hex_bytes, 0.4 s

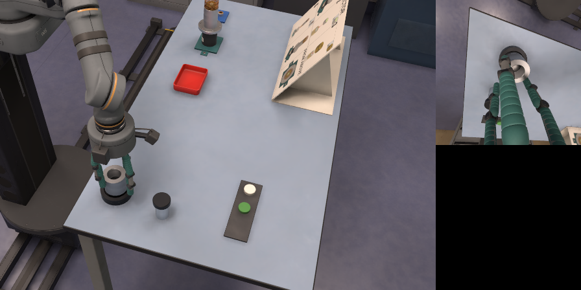R -179 968 712, 1 100 -1, -70 1 71, 67. Camera 1904, 5 75 65, 100 -6 0

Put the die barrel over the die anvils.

8007F9877800800800907
